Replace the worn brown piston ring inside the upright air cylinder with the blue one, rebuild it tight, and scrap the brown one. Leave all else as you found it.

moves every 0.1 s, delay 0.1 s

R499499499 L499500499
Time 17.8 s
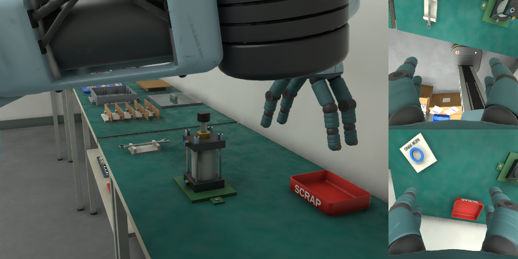C516 R541544386500600500446500584112t519434631i519566631m481566631r481434631e512501317 L451526457500600500555500416112t519566631i519434631m481434631r481566631e383483492

R499497499 L499497499
R499491499e500492501 L499491500e501492500
R499485500e500486501 L499485500e501486500
R499483500e500483502 L499484499e501483500
L498489499e501488500
hold
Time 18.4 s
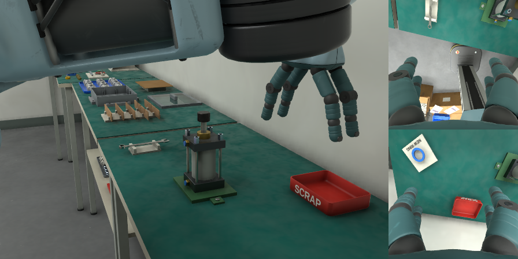C516 R541540386500600500446500584112t519434631i519566631m481566631r481434631e512497317 L451522457500600500555500416112t519566631i519434631m481434631r481566631e384480492

L499498500
hold
hold
hold
hold
B505506494
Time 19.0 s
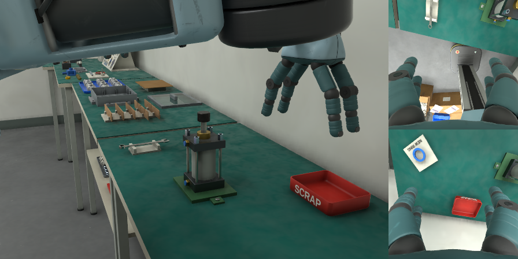C516 R541539386500600500446500584112t519434631i519566631m481566631r481434631e512496317 L451521457500600500555500416112t519566631i519434631m481434631r481566631e383478492

B514516482
B525528469
B533536460
B537541456
B537542455
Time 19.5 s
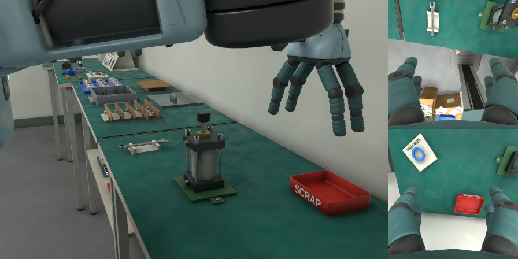C516 R544539388500600500453500588112t519434631i519566631m481566631r481434631e509496322 L460520466500600500548500412112t519566631i519434631m481434631r481566631e395479506

B533538459
B526529467
B516518480
hold
hold
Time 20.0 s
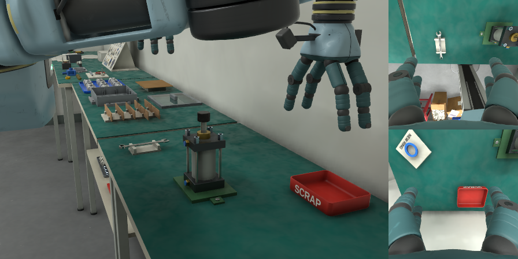C516 R550539393500600500464500593112t519434631i519566631m481566631r481434631e506496330 L477521482500600499536500407112t519566631i519434631m481434631r481566631e418478528

hold
hold
hold
hold
hold
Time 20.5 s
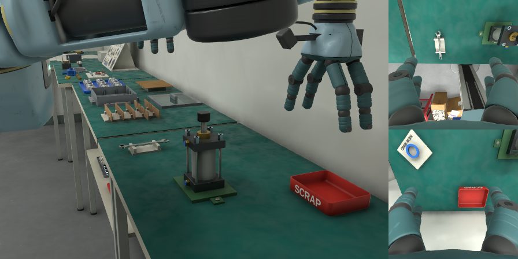C516 R550539392500600500465500594112t519434631i519566631m481566631r481434631e506496330 L476521480500600500536500407112t519566631i519434631m481434631r481566631e418478528

hold
R494498501500505500500t500502500i500498500m500498500r500502500 L500503498497496502500t500498500i500502500m500502500r500497500
R490498505500512500500t500512500i500488500m500488500r500512500 L503508499493490504500t500495500i500505500m500505500r500495500
R482497511500522500500 L506517500485481508500t500495500i500505500m500505500r500495500
R475495516500531500500t500511500i500489500m500489500r500511500 L509524500479472512500t500495500i500505500m500505500r500495500
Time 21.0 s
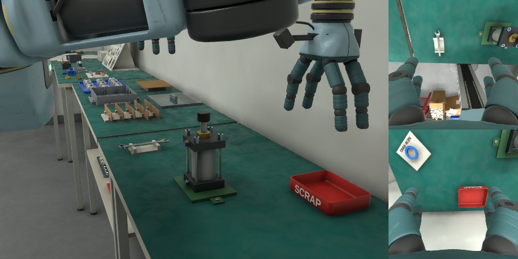C516 R549539393500600500469500595108t519438632i519562632m481562632r481438632e506496330 L477522480498600497539498408112t519564631i519436631m481436631r481564631e418479528

R469494519500539500500t500511499i500490499m500490499r500510499 L511531500474466515500t500496501i500506502m500506502r500494502
R466493521500543500500t500511500i500489500m500489500r500511500 L512534499471462516500t500488502i500518503m500518503r500482503
R464494521500544500500t500511500i500489500m500489500r500511500e501492506 L512536499470460517500t500497501i500505501m500505501r500495501
R464494522500545500500t500512500i500488500m500488500r500512500 L511536499470459517500t500493501i500512501m500512501r500488501
R464493521500545500500t500512500i500489500m500489500r500511500 L511536499470459517500t500506498i500491497m500491497r500509497e485527508
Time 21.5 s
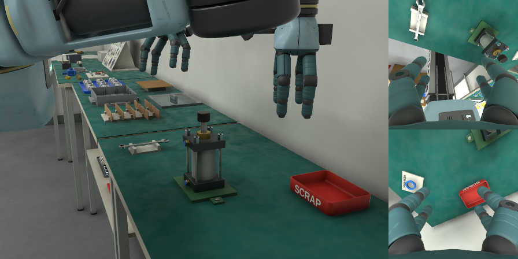C516 R537537400501600500522500598073t519457631i519545631m481545631r481455631e506494331 L481534479488590458578483440087t519553633i519450634m481450634r481550634e417489532

R464493521501546500500t500512500i500489500m500489500r500511500 L511536498469459517500i500491498m500491498r500509498
R464493521501545501500t500505500i500488500m500488500r500512500 L511536495469461516500
R465494521501546501500t500505500i500495500m500495500r500505500 L512535490470464514500
R465494521501545501500i500495500m500495500r500505500e503490517 L513531481471470509500t500501500
R465494521500546500500t500507499i500492498m500492498r500508498e502487517 L514527471472476504500
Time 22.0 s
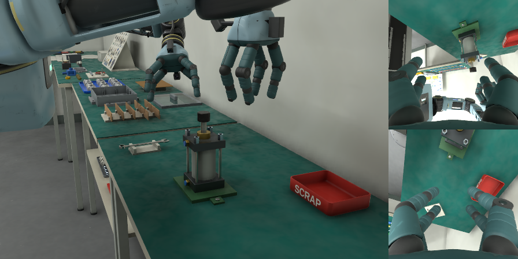C516 R522534410500600500577500564044t519470631i519530632m481530632r481470632e507491335 L487548476504561421600492499101t519558631i519442632m481442632r481558632e411501535

R466495521500545500500t500501499i500498499m500498499r500502499e502487519 L514524461473482499500
R468498521500546500500t500499500i500499500m500499500r500501500e502489521 L515522455474486496500
R473503521501545500500t500498501e502492520 L515521453475488494500
R477509521501546500500e502494521 L514518455477489493500
R481513522501545500500e502495522 L511514463481491494500
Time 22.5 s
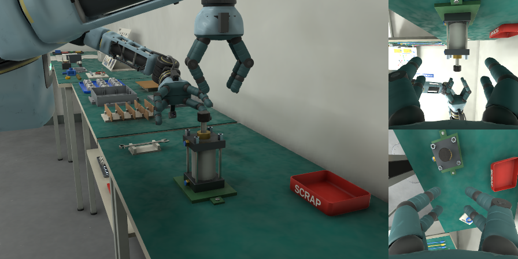C516 R509533419501600499600499504038t519473631i519527631m481527631r481473631e508486343 L494558461526527407596499527102t519559631i519441631m481441631r481559631e413512534

R483515522501545500500e502497523 L507510472487493496500
R484515522500544500500e501496524 L504505483492496497500
R485515520500541500500
R488512516501534500500
R491509511501525500500
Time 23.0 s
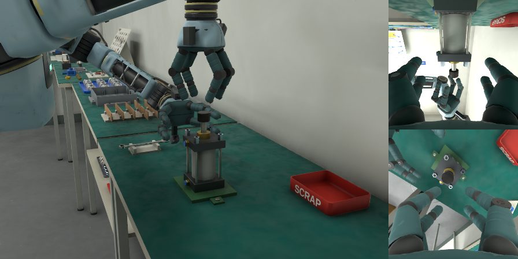C516 R502539429500600499583499444038t519473632i519527631m481527631r481473631e509484353 L497562451535508407594500535102t519559631i519441631m481441631r481559631e417522532

R495505506
hold
R499500500501502500500
hold
hold
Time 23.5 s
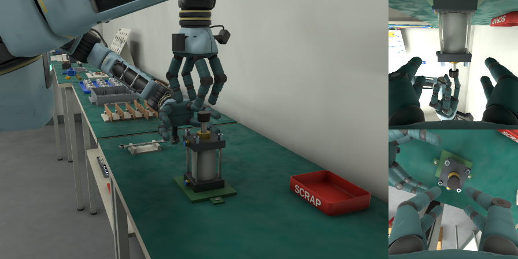C516 R500542432500600500568500427038t519473632i519527631m481527631r481473631e509484356 L497562451535507407594500535102t519559631i519441631m481441631r481559631e417523531

R499500499500500500500
hold
hold
L499499498
hold
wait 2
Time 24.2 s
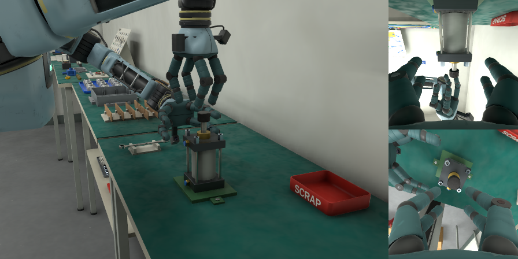C516 R500542432500600500568500427038t519473632i519527631m481527631r481473631e509484356 L497562450535507407594500535102t519559631i519441631m481441631r481559631e417523531

L500499495
L502499490
L506499483
L509500476
L511500472
L511500471t500495500i500504500m500504500r500496500
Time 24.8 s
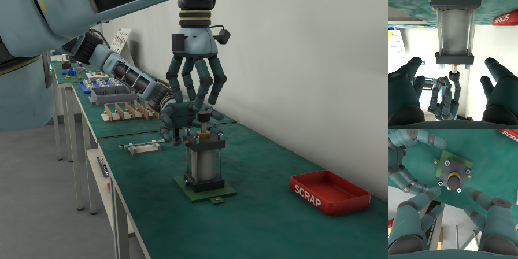C516 R500542432500600500568500427038t519473632i519527631m481527631r481473631e509484356 L499562446535507407594500535102t519559631i519441631m481441631r481559631e420524530

R500500499 L509500476
R500502499 L507500482500499500500t500495500
R500506499 L503500489t500495500i500504500m500504500r500496500
R500509499 L501499494500499500500t500495500
R500512499 L500499498500500500500t500495500i500503500m500503500r500496500
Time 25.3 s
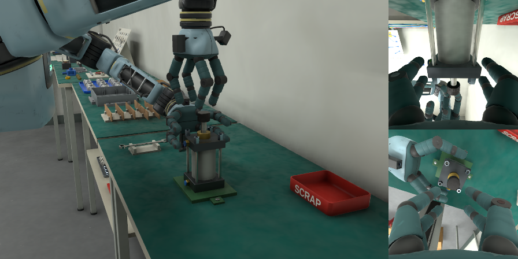C516 R500543432500600500568500427038t519473632i519527631m481527631r481473631e509484356 L503562437536507407593500536091t519553631i519445632m481445632r481554632e425527527

R500514499 L500499499500501500500t500495500i500504500m500504500r500496500
R500515499 L499500500500500500500t500495500
R500515499 L499500499500499500500t500495500i500504500m500504500r500496500
R500512499 L499499500500500500500t500495500i500504500m500504500r500496500
R499508499 L499499499t500495500
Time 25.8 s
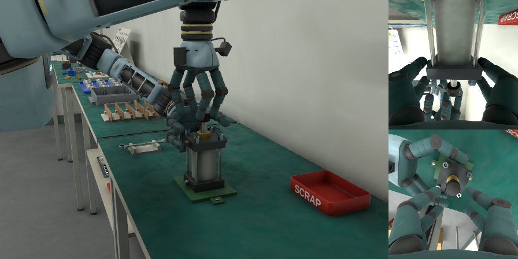C516 R500548432500600500568500427038t519473632i519527631m481527631r481473631e510487357 L503562437536507407593500536079t519545631i519450632m481450632r481550631e425527527

Lt500495500i500504500m500504500r500496500
R500502499500499500500 L499500499500499500500t500499500i500499500m500504500r500496500
R500500499500500500500 Lr500496500
R499500499500501500500 L499499499500500500500m500504500r500496500
Lm500504500r500496500
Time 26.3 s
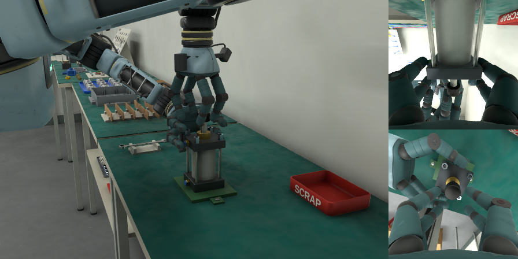C516 R501551432500600500568500427038t519473632i519527631m481527631r481473631e510488357 L503562437536507407593500536076t519542631i519450631m481455631r481544631e425527527

R499499499500499500500 Lm500504500r500496500
Lm500504500r500496500
R499499499501500500500 Li500499500m500504500r500496500
Lm500504500r500496500
Lm500504500r500495500
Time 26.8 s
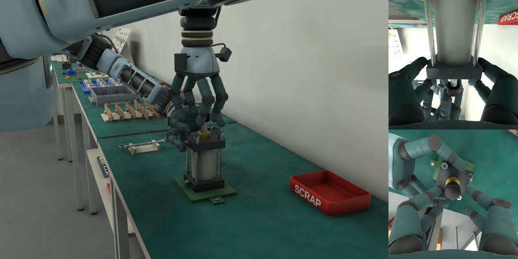C516 R501551432500600500568500427038t519473632i519527631m481527631r481473631e510488356 L503562437536507407593500536076t519542631i519450631m481460631r481539631e426527527

R499500499500500500500 Lt500500501m500505500r500495500
Rt500507500i500494500m500494500r500506500 Lt500500501m500505500r500495500
Rt500513500i500488500m500488500r500512500 Lt500500499m500505500r500495500
Rt500513500i500488500m500488500r500512500 Lt500501500m500505500r500495500
Rt500504499i500495499m500495499r500505499 Lm500505500r500495500
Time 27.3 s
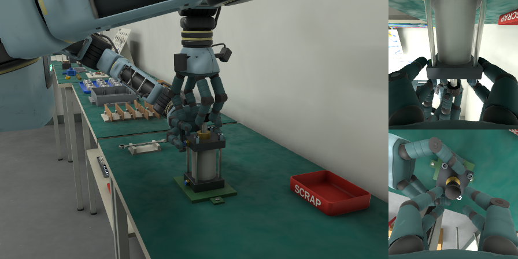C516 R501551432500600500568500427027t519479632i519522631m481522631r481478631e510488356 L503562437535507407593500536077t519543632i519450631m481467632r481533631e426527527

Rt500510495i500484493m500486494r500514494 Lt500501500m500506500r500494500
Rt500520489i500469483m500473485r500527485 Lm500506500r500494500
Rt500526486i500463477m500468479r500532479 Lt500501500m500506500r500494500
Ri500463477m500477484r500523484 Lm500506500r500494500
Rt500528486i500461476m500476484r500524484 Lm500506500r500494500
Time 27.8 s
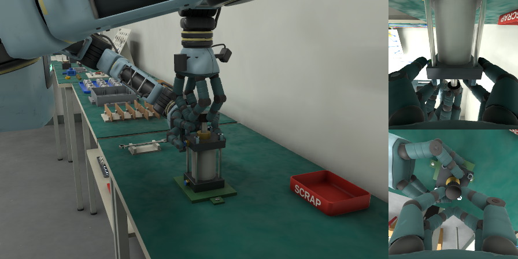C516 R501551432500600500568500427019t519483630i519518631m481505626r481495626e510488356 L503562437535507407593500536078t519544631i519450631m481474632r481525632e426527527

Ri500461475 Lm500506500r500494500
Lm500506500r500494500
Lm500506500r500494500
Lt500501500m500506500r500494500
Lm500506500r500494500
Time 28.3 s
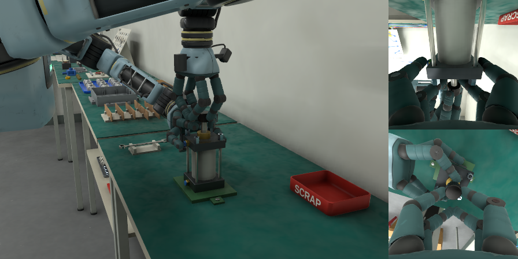C516 R500551432500600500568500427019t519483630i519518631m481505626r481495626e510488356 L503562437535507407593500536079t519545631i519450631m481483632r481516632e426527527

Lm500506500r500498500
R499498498 Lm500506499r500499499
L499500499m500506500
Lt500490499i500516500m500516492r500482492
Lt500477497i500535497m500529482r500468482
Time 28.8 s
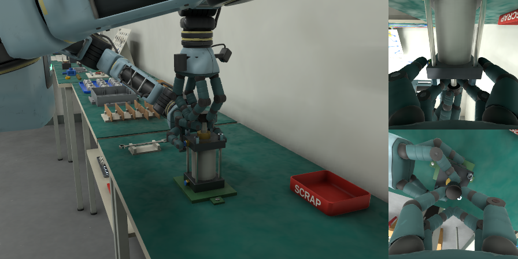C516 R500551432500600500568500427019t519483630i519518631m481505626r481495626e510488356 L503562437535507407593500536080t519546631i519450631m481489632r481515632e426527527

R499498499 Lt500469494i500548490m500538470r500459471
Lt500472495
Lt500473495
R501498497500487499500
R504498495500464499500e500501497
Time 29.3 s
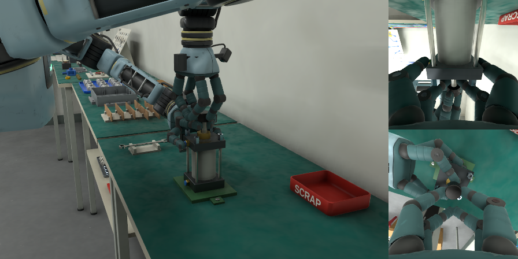C516 R500551432500600500569500427019t519483630i519518631m481505626r481495626e510488356 L503562436535507407594500535070t519540631i519454632m481491631r481512631e426527527

R507498494500442500500e501504494
R510498495500430500500e501505495
R511498497500426500500
R512498500501424500500 Li500547489m500539470r500463474
R511498502501424500500
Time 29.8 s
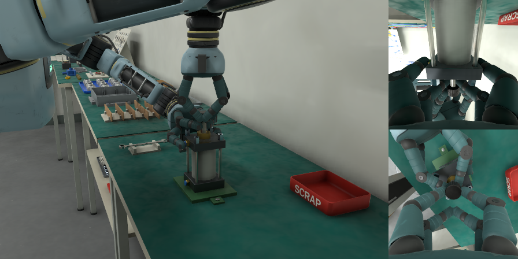C516 R504551430500600499600500503019t519483630i519518631m481505626r481495626e510490355 L503562436535507407593501536070t519540631i519453632m481490632r481511630e426527527

R510498504501424500500e502508503
R508498507500424500500e501504507
R507498509500424500500
R504498510500424500500
R502498511500424500500
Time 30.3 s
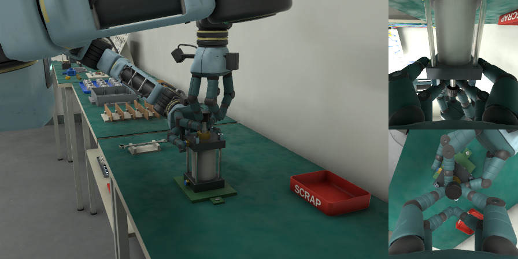C516 R508551433500600500543500590019t519483630i519518631m481505626r481495626e511493356 L503562436535507407594501535070t518540631i519454632m481490632r481511630e426527527

R499498511500424500500e500504513
R496498511500424500500e500503512
R494498509500424500500e500504510 Li500546489m500538471
R492498508500424500500e500504510
R490498506500424500500e500505508
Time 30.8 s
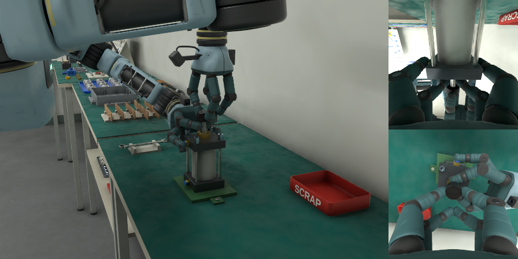C516 R508551438500600500440500580019t519483630i519518631m481505626r481495626e511495361 L503562436535507407594500535070t519540631i519454632m481490632r481511630e426527527

R488498504500424500500e500504506
R487498501500423500500e500504505 Lm500539470r500463475
R487498499499423500500e500503503
R487498496499424500500e500503502
R488498494500424500500t500527487i500460474m500476483e500502499
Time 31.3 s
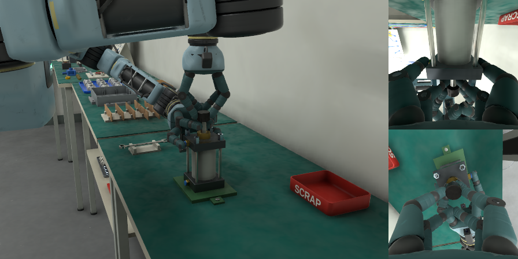C516 R503551440500600500402500483019t519483630i519518631m481505626r481495626e511497363 L503562436535507407594500535070t519540631i519454632m481490631r481511630e426527527

R489498491500424500500 Le502497500
R491497489500424500500
R494498490500437500500
R496498493500461500500
R498498496500482499500
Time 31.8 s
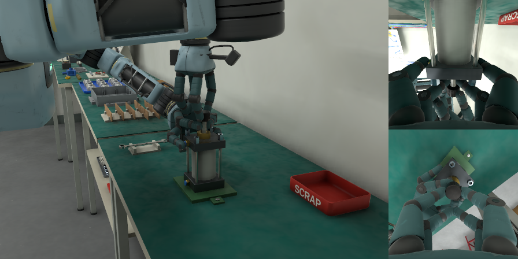C516 R499550437499600500463500407019t519483630i519518631m481505626r481495626e512498361 L503562436535507407594500535070t519540631i519454632m481490631r481511630e426526527

hold
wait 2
R499498498500500500500t500521490i500468482m500481488r500519488
Rt500507498i500488496m500493497r500507497
Rt500499500i500501500m500501500r500499500
R499498499500501500500t500497500i500503500m500503500r500497500
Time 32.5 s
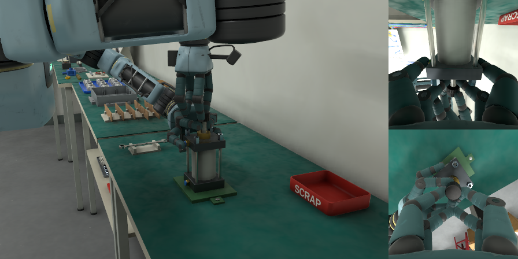C516 R499550436500600500472500404020t519482631i519518631m481505626r481495626e512499361 L503562436535507407594500535070t519540631i519454632m481490631r481511630e426526527

Rt500496500i500505500m500505500r500495500
R500499500500503500500t500495500i500507500m500512503r500489503
R501500503499523500500t500495500i500504500m500513504r500487504
R503500506499547500500t500498500m500512503r500488503
R506500508500566500500m500508502r500492502
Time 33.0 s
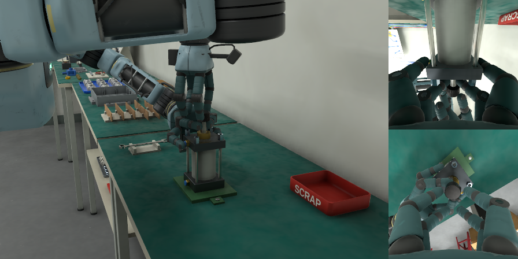C516 R500550436500600500466500406033t519476631i519525631m481516629r481485629e512499361 L503562436535507407594500535070t518540631i519454632m481490631r481511630e426526527

R508500507500574499500m500505501r500495501e499496506
R509499505500576499500r500497501e499494504
R510499503500576500500e499494503
R511499501500576500500e499495501
R511500498500576500500r500499500e500497497
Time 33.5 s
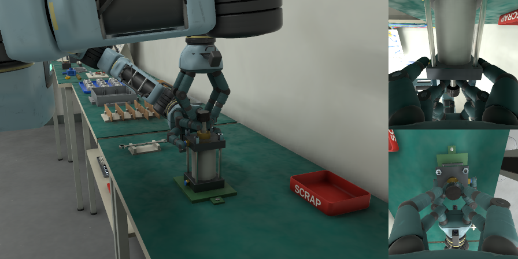C516 R503550439500600500402500479033t519475631i519525631m481524631r481476631e511497363 L503562436535507407594500535070t518540631i519454632m481490631r481511630e426527527

R511500495500576500500e500496495
R509499493500575500500
R508499491500575500500
R506499489500576499500
R504500488500576499500e500495489
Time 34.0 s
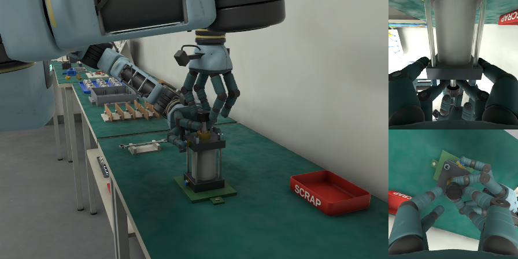C516 R507550438499600500436500577033t519475631i519525631m481524631r481476631e511496361 L503562436535507407594500535070t518540631i519454632m481490631r481511630e426527527

R501500488500576500500e499492489 Lm500539469r500464476
R498499488500576500500
R496499488500576500500
R493499489500576500500
R491500490500576500500e499494492
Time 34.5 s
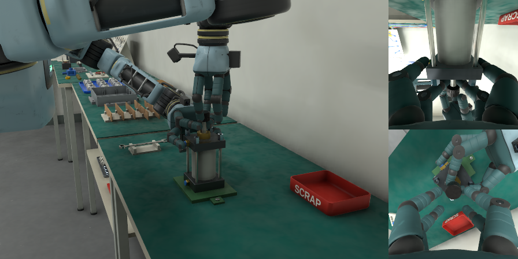C516 R508550433500600500539500592033t519475631i519525631m481524631r481476631e511493357 L503562436535507407594500535070t518540631i519454632m481490631r481511630e426527527

R489500492500576500500e499493494
R488499494500576500500e498490498
R488499497500576500500
R487499500500576500500t500505500i500495500m500496500r500505500
R488500503500576500500
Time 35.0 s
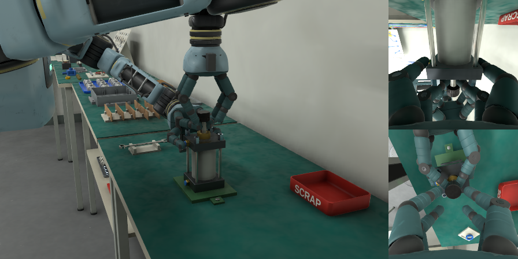C516 R504550430500600500600500507033t519475631i519525631m481524631r481476631e511490354 L503562436535507407594500535070t518540631i519454632m481490631r481511630e426527527

R489500504500572500500t500505500m500496500e498492507
R492500503500551500500t500505500i500495500m500496500r500505500
Rt500499500i500495500m500496500r500504500
R498499500500510500500t500505498i500493498m500494498r500507498
R500499499500500500500t500516493i500478490m500480491r500521490
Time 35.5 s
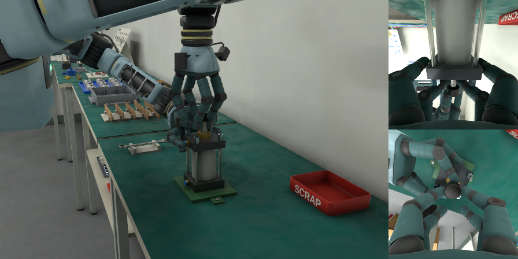C516 R500550431500600500570500429023t519480631i519519631m481518631r481482631e510487356 L503562436535507407594500535070t518540631i519454632m481490631r481511630e426527527

R503499498501478500500t500525488i500467481m500469482r500531481
R506499496501453500500t500524489i500467481m500473484r500527484
R509499495501434500500m500481489r500519489e502508494
R510499496500426500500t500522491i500468483m500482490r500517490e502508495
R511499499500424500500i500469484m500483491r500516491e502508497
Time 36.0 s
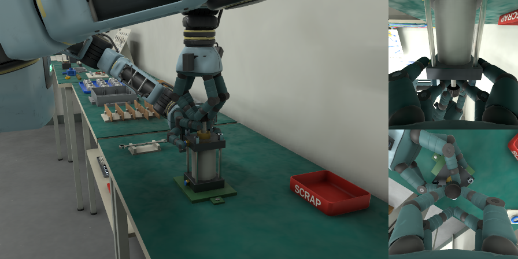C516 R502550430500600500592500460019t518482630i519517630m481506626r481495625e510489355 L503562436535507407594500535070t518540631i519454632m481490631r481511631e426527527

R511499501500424500500t500521491i500470484m500484491e502509500
R510499504500424500500t500520492i500471485m500485492r500515492e501506504 Li500545489m500538470
R509499506500424500500t500518493i500473487m500486493r500513493
R507499508500424500500i500474487m500488493r500512493
R505499509500424500500t500517494i500475488m500488494r500511494
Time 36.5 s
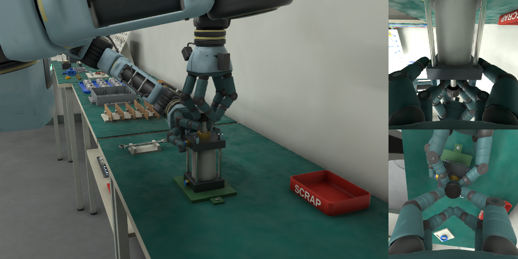C516 R507550431500600500577500563019t518482630i519517631m481506626r481495626e511492355 L503562436535507407594500535070t518540631i519454632m481490631r481511631e426527527

R502499510500424500500t500516494i500476489m500489495r500510495e501506511
R499499511500423500500t500515494m500490495r500509495e501505511
R497499511500423500500t500514495i500477490m500491496r500508496e500503514
R494499510500423500500t500513495i500478491m500493496r500507496e500504512
R492499509500424500500t500512496i500479492m500493497r500506497e500506511
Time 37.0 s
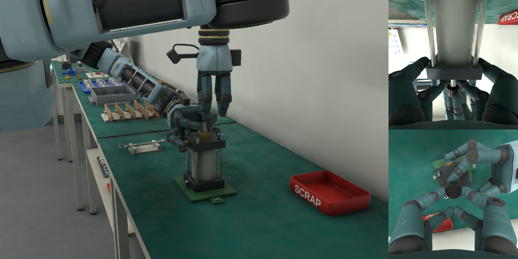C516 R509550436500600500479500598020t518483630i519518631m481506627r481495626e511495359 L503562436535507407594500535070t518540631i519454632m481490631r481511631e426526527

R490499507500424500500i500480492m500494497e500505510
R488499505500424500500e500505508
R487499502500424500500t501511496m500495497r500505498e500504506
R486499500500424500500i500481492e500504504
R487499497500424500500m500495498r500504498e500504503
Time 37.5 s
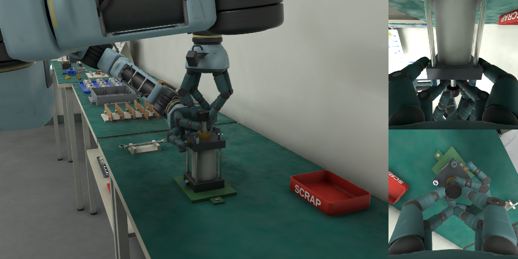C516 R505550440500600500404500526020t518482631i519518631m481506627r481494627e511497363 L503562436535507407594500535070t518540631i519454632m481490631r481511631e426526527

R487499494500424500500e500503500
R489499492500424499500t500511496r500505498
R490499489500424499500
R493499488500428499500
R495499491499448500500
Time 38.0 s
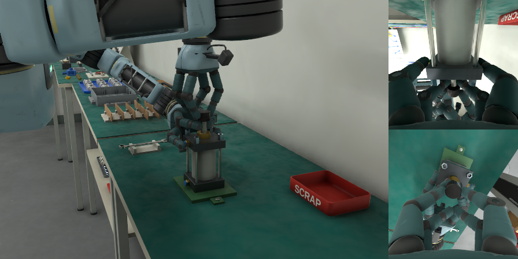C516 R500550438500600500432500426020t519482631i519518631m481507627r481494627e512498362 L503562436535507407593500535070t518540631i519454632m481490631r481511631e426527527

R498499494499471500500
hold
hold
hold
hold
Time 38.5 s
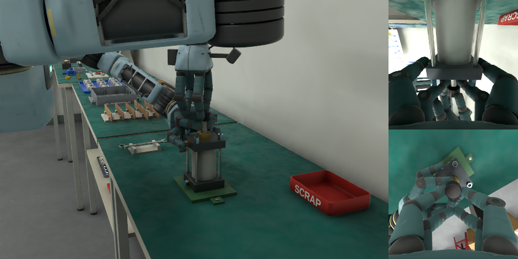C516 R499550436500600500473500404020t519482631i519518631m481507627r481494627e512500361 L503562436535507407593500536070t518540631i519454632m481490631r481511631e426527527

Rt500506498i500491497m500498499r500502499
R500499499500500500500t500501500i500501500m500501500r500501500
R500499499500501500500t500498500i500502500m500502500r500498500
R500499499500502500500t500496500i500504500m500504500r500496500
R499500498500501500500t500494500i500506500m500510502r500489502
R499500499500503500500t500494500i500505500m500512503r500487503e500496499
R501500502500523500500t500498500i500502500m500512503r500488503
R503499506500548499500m500508502r500491502
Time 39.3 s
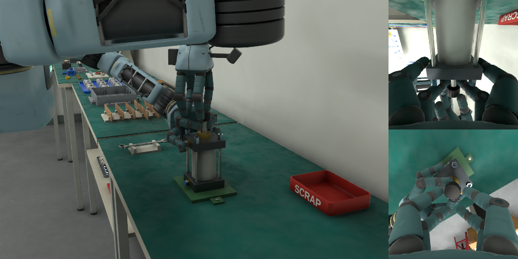C516 R499550436500600500472500404033t519475631i519524631m481515629r481485629e512499361 L503562436535507407594500535070t518540631i519454632m481490631r481511631e426527527

R506499508500566499500m500505501
R507499508500574499500r500496501e499496507
R509500506500576500500m500502500e499495505
R510500503500576500500e499494503
R511500500500576500500e500497498
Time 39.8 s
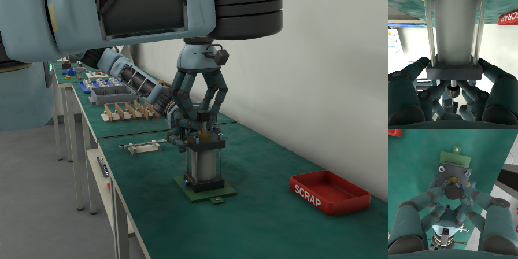C516 R502550439500600500409500458033t519475631i519525631m481523631r481476631e511498363 L503562436535507407594500535070t518540631i519454632m481490631r481511631e426527527

R511499498500576500500e500497496
R511499495500576500500e500496495
R510499493500576499500e500496493
R508499491500575499500e500496492
R506500490500575500500e500496490
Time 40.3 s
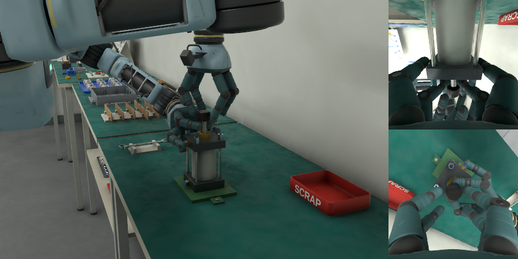C516 R507550438500600500421500562033t519475631i519525631m481524631r481476631e511496362 L503562436535507407594500535070t518540631i519454632m481490631r481511631e426527527

R503500489500576500500e500496489
R501500488500576500500e500496488
R498499487500576500500e500496488
R496499488500576500500e499494489
R493499489500576500500e499494491
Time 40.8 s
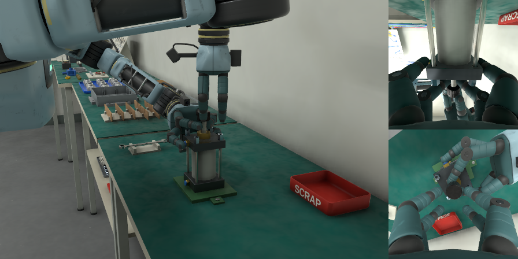C516 R508550434500600500518500598033t519475631i519525631m481524631r481476631e511494357 L503562436535507407594500535070t518540631i519454632m481490631r481511631e426526527

R491500490500576500500e498492492
R489499492500576500500
R488500494500576500500
R488499497500576500500
R488499500500576500500t500505500i500495500m500496500r500505500e499493502
